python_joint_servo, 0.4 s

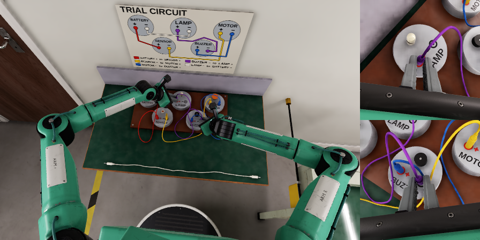R joints 76 39 -101 106 44 -42 46, 628 -71 65, 50 41 -76, 64 -77 0, 11. L joints 77 31 -97 78 95 -36 -20, 734 74 65, 32 -56 -77, -87 -49 0, 11. Torso joints 579. Camera 167 -13 1047, 42 5 -91, 10 -100 -1
right.servo_j([1.328, 0.679, -1.755, 1.851, 0.772, -0.740, 0.810])
right.gripper.move(0.011)
left.servo_j([1.345, 0.549, -1.684, 1.357, 1.656, -0.634, -0.356])
left.gripper.move(0.011)
torso.move(0.579)

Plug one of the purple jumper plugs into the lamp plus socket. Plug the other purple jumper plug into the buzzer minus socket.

right.servo_j([1.308, 0.672, -1.757, 1.831, 0.757, -0.729, 0.810])
right.gripper.move(0.000)
left.servo_j([1.326, 0.539, -1.682, 1.336, 1.658, -0.629, -0.373])
left.gripper.move(0.000)
